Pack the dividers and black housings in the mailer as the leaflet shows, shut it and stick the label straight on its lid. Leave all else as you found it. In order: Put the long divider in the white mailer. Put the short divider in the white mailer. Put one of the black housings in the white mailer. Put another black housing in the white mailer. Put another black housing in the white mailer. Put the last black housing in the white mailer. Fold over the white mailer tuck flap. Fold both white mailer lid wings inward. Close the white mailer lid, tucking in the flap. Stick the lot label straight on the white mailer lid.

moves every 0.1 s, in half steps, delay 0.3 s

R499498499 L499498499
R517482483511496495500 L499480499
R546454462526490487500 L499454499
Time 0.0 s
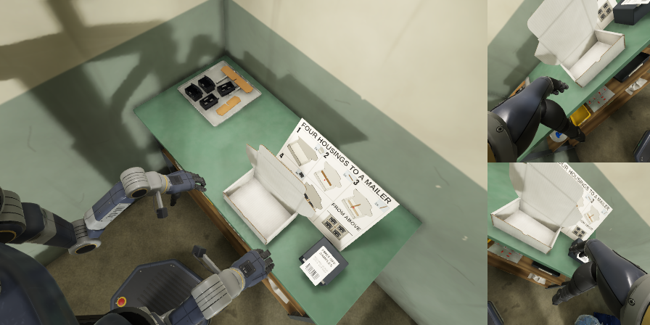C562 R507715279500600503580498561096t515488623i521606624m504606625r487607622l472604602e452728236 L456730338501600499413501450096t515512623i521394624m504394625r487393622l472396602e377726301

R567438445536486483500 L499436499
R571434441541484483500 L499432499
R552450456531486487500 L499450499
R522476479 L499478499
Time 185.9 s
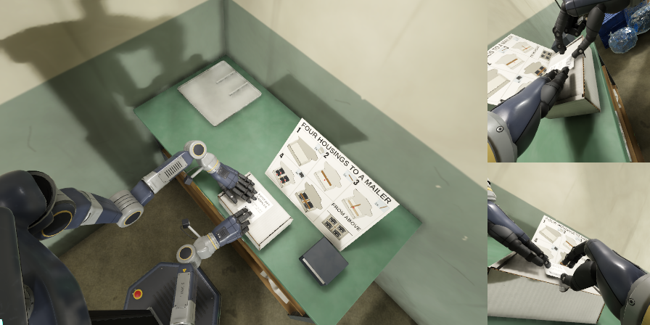C562 R505745326560557556556420521017t515531624i524562625m506563625r490540566l479539559e463723215 L492761354518598492415519550030t556396574i527357597m505346601r482356598l460377585e409718322

R489496491 Lr501501502
R485490478 L496510501
R487482460 L494502500503498511500
R494476442 L492490497503502511500m492516514r501501501
R503470431 L489474497503506511500i500499500r500500499
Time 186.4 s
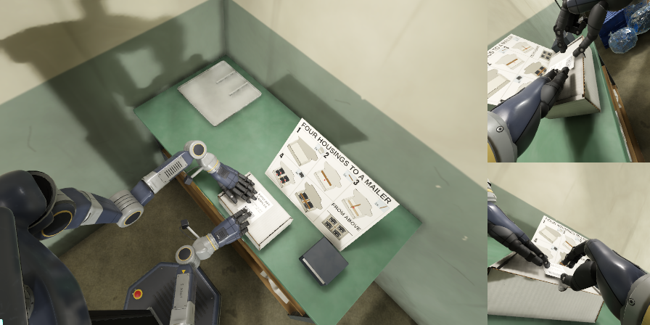C562 R504745324560557556556420521017t515531624i524562625m506563625r490540566l479539559e463723212 L492761354518598491415520550029t556396574i527358598m505346601r482356598l460377585e409718322

R509466425 L507472502503504509500i500498499m496515512r500499498
R510466424e512476425 L542480507503502506500i500497498m498511508r500498498
R512468425 L551498510i500498498m500506504
R515470425 L530522505m501501501
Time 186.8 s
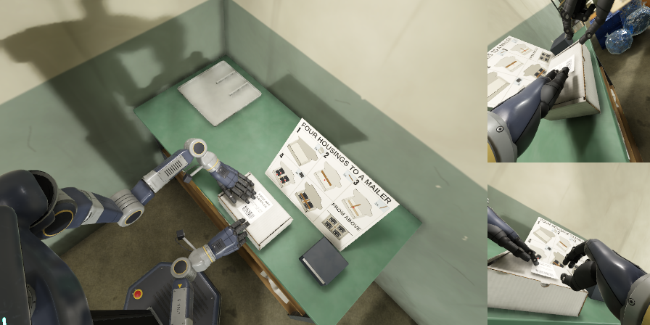C562 R503739311560557556557420521017t515531624i524562625m506563625r490540566l479539559e464720197 L491757354514599491417517553023t556396574i527359599m497357612r483357599l460377585e410717324

R512472431 L508534500i500499498m501500500
R507476446 L497536497i500499498m503501501
R505486468 L496526496i500498497m502503503
R505496487 L499506496m502502502
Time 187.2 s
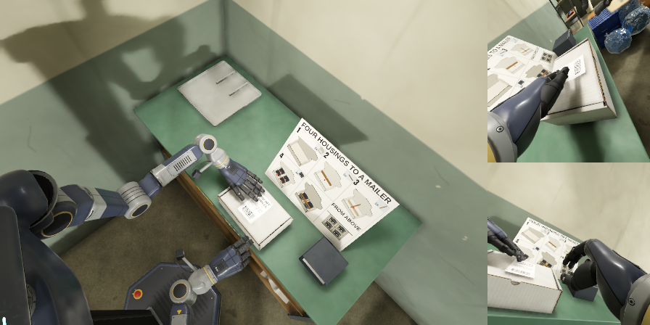C562 R506732295560557556557420521017t515531624i524562625m506563625r490540566l479539559e467712181 L500757356514599492417517554023t556396574i527358599m498357612r483355597l460377585e415714328

L493490490m503501501
L483478483m504500500
L465476469m505499500
L445482456m504495496
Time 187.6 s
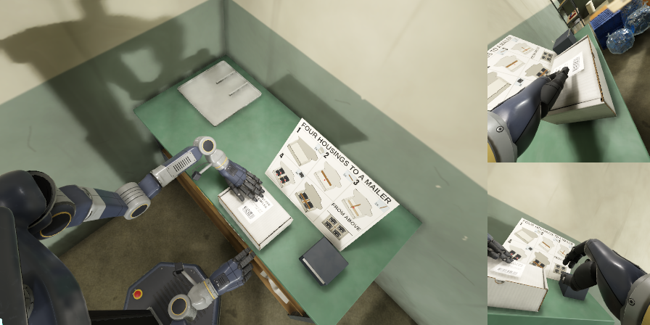C562 R507729289560557556556420521017t515531624i524562625m506563625r490540566l479539559e467710177 L499758356515598491417517553025t556396574i526359600m499352607r483355597l460377585e414715327

L442498453m502495495
L456514465
L475528480
L492534494
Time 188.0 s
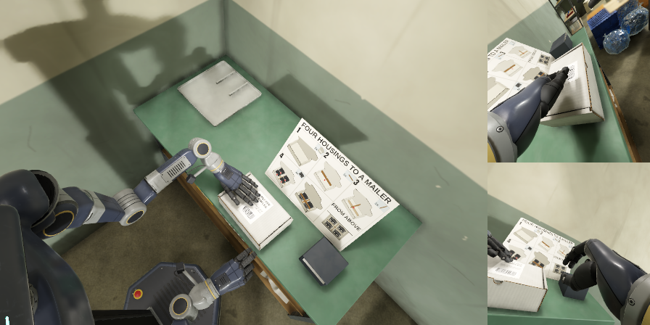C562 R507729289560557556556420521017t515531624i524562625m506563625r490540566l479539559e467710177 L491754348513599492417515553027t556396574i526359600m504349605r483355597l460377585e407720319

L497526500
L497508500i500498497
L499492499i500498498m499502502
L499472499i500498497
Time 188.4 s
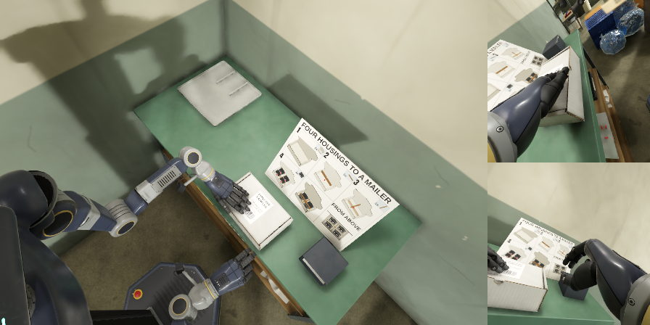C562 R507729289560557556557420521017t515531624i524562625m506563625r490540566l479539559e467710177 L486760345513599492417515553029t556396574i527358599m505345600r483355597l460377585e404721315

L493452507i500497496m499502502
L480438522501498501500i500498497
L461438540500492500500i500499498m500499500
L439448558500484500500
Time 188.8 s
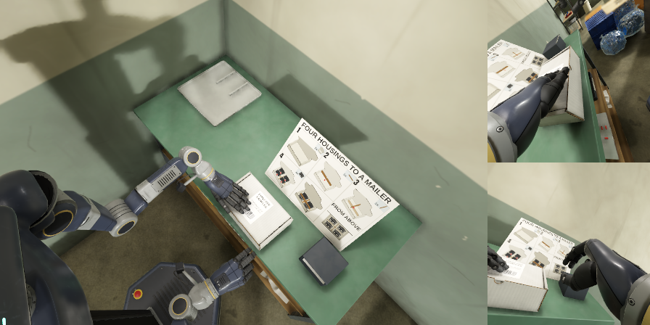C562 R507729289560557556557420521017t515531624i524562625m506563625r490540566l479539559e467710177 L486756345512599492417515554029t556396574i526357598m504347602r483355597l460377585e404721316

L426456570499478501500
L423458573499476501500m500499499
L432462565500478500500m500499498e487496521
L446470551500484500500
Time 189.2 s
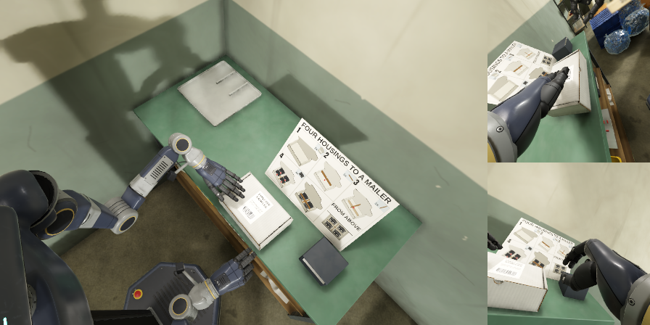C562 R507729289560557556556420521017t515531624i524562625m506563625r490540566l479539559e467710177 L476744355513599494412515546029t556396574i526359600m504346602r483355597l460377585e403720318

L465480533501490501500
Lm500499498
L497498500m500499498
Lm500498497
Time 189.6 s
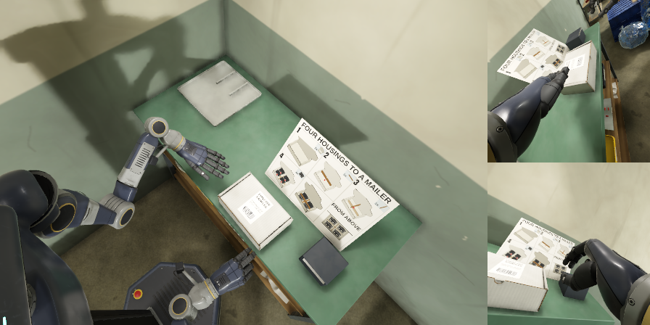C562 R507729289560557556556420521017t515531624i524562625m506563625r490540566l479539559e467710177 L462736369514599495407515532028t556396574i526359600m504347603r483355597l460377585e401720322

L499500499500500500500
Lm500497496
hold
R496498496
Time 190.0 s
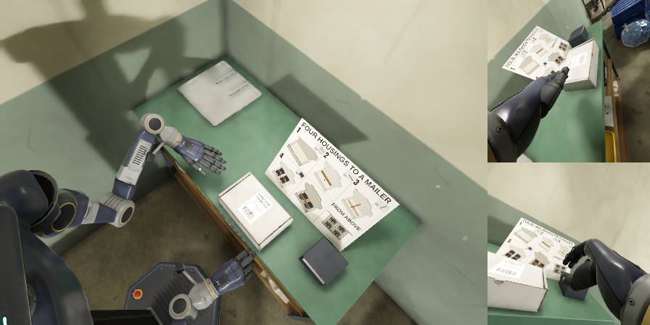C562 R507729289560557556556420521017t515531624i524562625m506563625r490540566l479539559e467710177 L462736370514599496406514532027t556396574i526359600m504349606r483355597l460377585e401720322

hold
hold
hold
hold
hold
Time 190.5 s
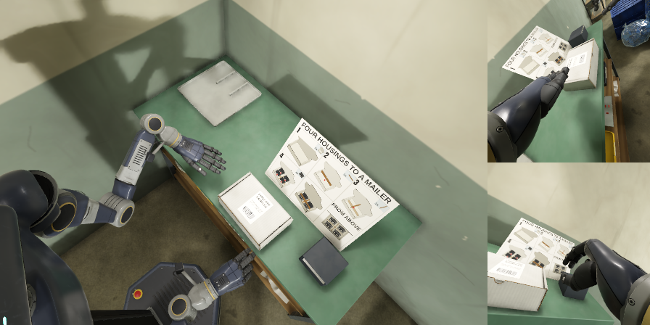C562 R507729288560557556556420521017t515531624i524562625m506563625r490540566l479539559e467710176 L462736370514599496406514532027t556396574i526359600m504349606r483355597l460377585e401720322

hold
hold
hold
hold
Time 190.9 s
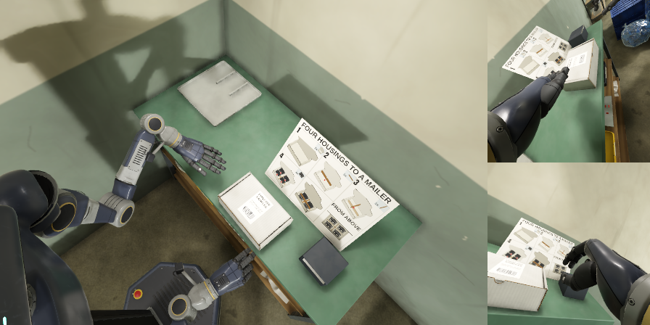C562 R507729289560557556556420521017t515531624i524562625m506563625r490540566l479539559e467710176 L462736370514599496406514532027t556396574i526359600m504349606r483355597l460377585e401720322

hold
hold
hold
hold
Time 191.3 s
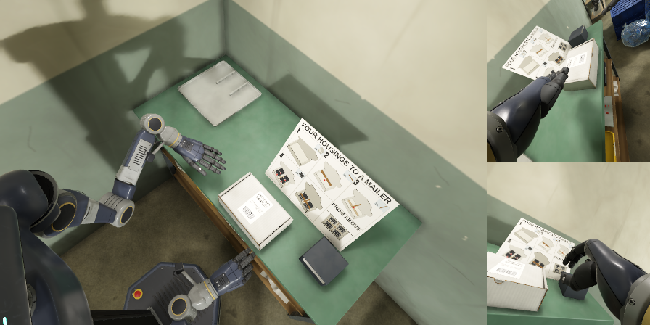C562 R507729288560557556556420521017t515531624i524562625m506563625r490540566l479539559e467710176 L462736370514599496406514532027t556396574i526359600m504349606r483355597l460377585e401720322

done
